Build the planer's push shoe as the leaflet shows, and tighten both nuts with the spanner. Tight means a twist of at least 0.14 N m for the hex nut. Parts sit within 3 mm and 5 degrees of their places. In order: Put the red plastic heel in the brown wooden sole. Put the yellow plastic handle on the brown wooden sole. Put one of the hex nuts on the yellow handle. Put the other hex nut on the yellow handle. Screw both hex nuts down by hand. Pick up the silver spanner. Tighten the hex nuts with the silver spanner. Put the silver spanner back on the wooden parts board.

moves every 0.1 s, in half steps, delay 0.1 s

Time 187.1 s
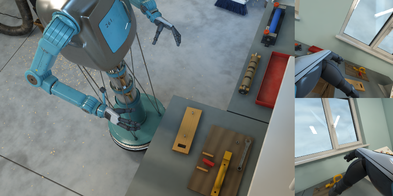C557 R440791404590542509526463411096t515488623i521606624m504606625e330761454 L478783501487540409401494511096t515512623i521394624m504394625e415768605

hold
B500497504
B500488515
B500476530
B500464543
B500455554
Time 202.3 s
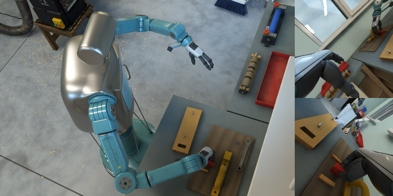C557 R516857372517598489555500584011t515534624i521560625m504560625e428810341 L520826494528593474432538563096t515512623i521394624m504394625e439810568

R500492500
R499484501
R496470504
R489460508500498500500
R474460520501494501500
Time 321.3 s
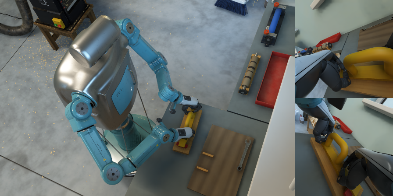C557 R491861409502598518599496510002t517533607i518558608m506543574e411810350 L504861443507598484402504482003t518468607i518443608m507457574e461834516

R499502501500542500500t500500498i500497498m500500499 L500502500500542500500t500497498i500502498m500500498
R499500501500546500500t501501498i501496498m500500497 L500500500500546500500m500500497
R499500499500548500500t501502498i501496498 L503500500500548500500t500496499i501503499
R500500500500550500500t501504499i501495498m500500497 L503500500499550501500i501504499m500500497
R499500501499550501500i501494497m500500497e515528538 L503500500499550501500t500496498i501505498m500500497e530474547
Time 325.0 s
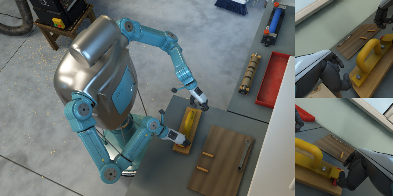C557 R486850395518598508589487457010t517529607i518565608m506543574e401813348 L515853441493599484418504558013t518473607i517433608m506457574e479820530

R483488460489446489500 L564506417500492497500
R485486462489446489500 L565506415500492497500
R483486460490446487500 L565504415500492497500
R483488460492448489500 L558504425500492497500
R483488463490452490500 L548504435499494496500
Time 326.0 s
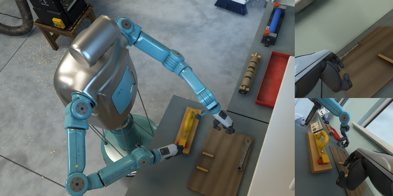C557 R479844379528595509590470532010t517529607i518565608m506543574e382789333 L539855410496599484413505549013t518473607i517433608m506457574e484810493

hold
R501500501
L501500501
R503500503 L503500506 B500500498
R504500504 L503500508500498500500 B500501496
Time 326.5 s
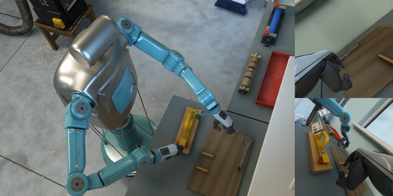C557 R479844379528596510590471532010t517529607i518565608m506543574e382789333 L539855410497599484413505549013t518473607i517433608m506457574e484810494

R507500507500498500500 L503500511 B500501494
R508500509500496500500 L506500514500496500500 B500501493
R510500510500496500500 L506500517500496500500e507500516 B500501491
R513500510500496500500 L506500520500496500500 B500501490
R514500514500494500500 L508500523500496500500 B501501489
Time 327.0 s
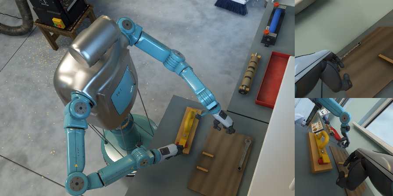C557 R479844379528596509590471532010t517529607i518565608m506543574e381790334 L539855410497599484413505549013t518473607i517433608m506457574e486811495

R514500514500494500500 L510502527500494500500 B501502487
R515500516500494500500 L510502530500494500500 B500502485
R518500518500494500500 L510500533500494500500 B500502484
R518500518500494500500 L511498534500492500500 B500502484
R521500518500492500500 L513500535500492500500 B500502483
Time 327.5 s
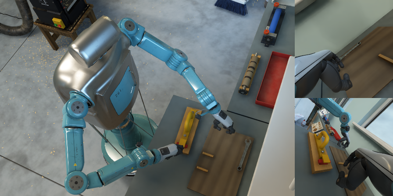C557 R479844379528596510590471532010t517529607i518565608m506543574e380792336 L539855410497599484413506549013t518473607i517433608m506457574e489813497

R523500520500492500500 L513502538500492500500 B501502481
R523500523500492500500e531500503 L514500540500492500500 B501502480
R524500524500492500500 L514500540501492501500 B500503479
R524500524500490500500 L514500542501492501500 B500503479
R524498527500490500500 L514500545500490500500 B500503478
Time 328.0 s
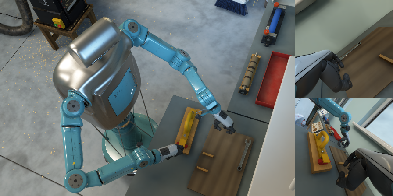C557 R479844379528596510590471532010t517529607i518565608m506543574e379792339 L539855410497599484413505549013t518473607i517433608m506457574e493814498

R527500524500492500500 L517500545500490500500 B501503477
R528500526500490500500 L515502547500490500500 B501503477
R527500527500490500500 L515500547500490500500e508502540 B501502477
R527500527500490500500 L514500548500490500500e508500540 B500502477
R525500526500490500500 L515500547501490499500 B500503476
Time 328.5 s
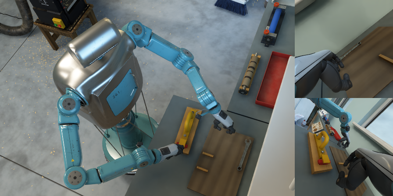C557 R479844379527596509590471532010t517529607i518565608m506543574e378794342 L539855410497599484413506549013t518473607i517433608m506457574e498816500

R527498527501490499500 L515500547500490500500 B500503476
R528500528501490499500 L515500547500490500500 B501503477
R527502527500490500500 L515500547500490500500 B501503477
R525500526500490500500 L517500545501492501500 B501503477
R525498526500492500500 L514500545501492501500 B500503478
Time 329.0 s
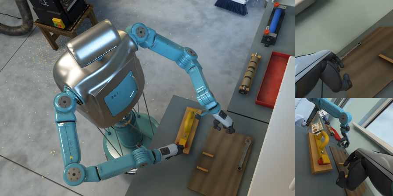C557 R479844379528596510590471532010t517529607i518565608m506543574e377794346 L539855410497599484413506549013t518473607i517433608m506457574e502816501

R525498523500492500500e534494506 L513500544500490500500 B500503478
R524500524500492500500 L514502542500490500500 B500503479
R523500523500492500500 L514500540500492500500 B501502480
R521502521500492500500 L513502538500492500500 B501502481
R521500518500492500500 L514500537500492500500 B500502481
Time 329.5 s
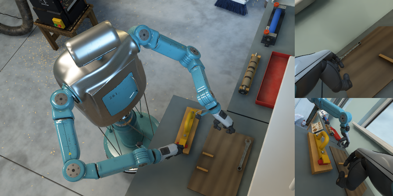C557 R479844379528596510590471532010t517529607i518565608m506543574e376794350 L539855410497599484413506549013t518473607i517433608m506457574e506816502

R521500521500492500500 L511500534500494500500 B500502482
R518500518500494500500 L510500533500494500500 B500502484
R517500517500494500500 L510500530500494500500 B500502485
R515500516500494500500 L510500527500494500500 B500502486
R514498514499494499500 L508500525500494500500 B501502488
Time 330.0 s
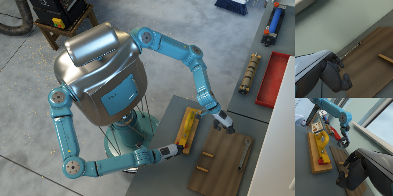C557 R479844379527596510590471532010t517529607i518565608m506543574e375794353 L539855410497599484413506549013t518473607i517433608m506457574e509816503

R513500513500496500500 L508500523 B501501490
R511500509500496500500 L507500518501496501500 B500501491
R507500507 L506500514e507492510 B500501492
R507498507500498500500 L503500511500498500500 B500501493
R506500506500498500500 L503500508500498500500 B500501495
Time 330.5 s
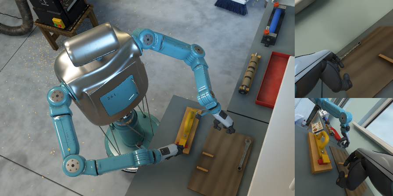C557 R479844379528596510590471532010t517529607i518565608m506543574e375795355 L539855410497599484413505549013t518473607i517433608m506457574e512814503

R503500503 L503500506
R501500501 B500500499
hold
L500500500
hold
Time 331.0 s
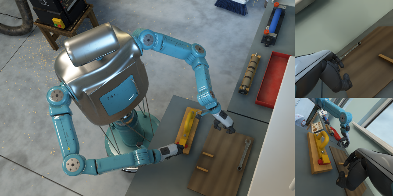C557 R479844379528596510590471532010t517529607i518565608m506543574e375795355 L539855410497599484413505549013t518473607i517433608m506457574e512814503

hold
hold
L507500490
L516502479500498500500
L530502459500496500500
L543504444500494497500
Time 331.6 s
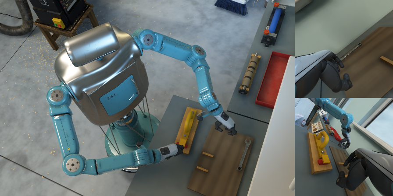C557 R479844379528596509590471532010t517529607i518565608m506543574e375795355 L543855405497599484412505548013t518473607i517433608m506457574e512815498

L554504429500492497500
L560506421500492497500
L560508421500494497500
L554512429500494497500
L541516448500494497500
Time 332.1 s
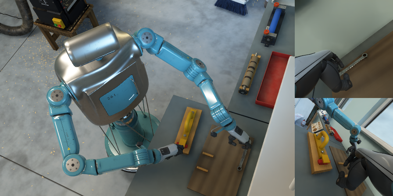C557 R479844379528596509590471532010t517529607i518565608m506543574e375795355 L557857386499599485410506543013t518473607i517433608m506457574e509811472

L526520466
L514520483500498497500
L506516494
hold
hold
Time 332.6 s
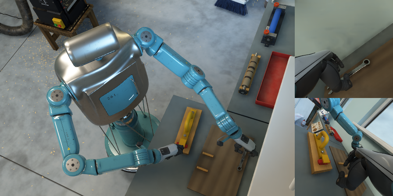C557 R479844379528596509590471532010t517529607i518565608m506543574e375795355 L561861381500599485409507541013t518473607i517433608m506457574e507808464

L500502500
hold
L500502500
L500508503
L499518504
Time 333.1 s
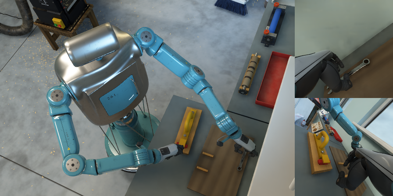C557 R479844379528596510590471532010t517529607i518565608m506543574e375795355 L561862381501599485409507541013t518473607i517433608m506457574e506808464

L497524503
L497526503
L499520501
L500514500
hold
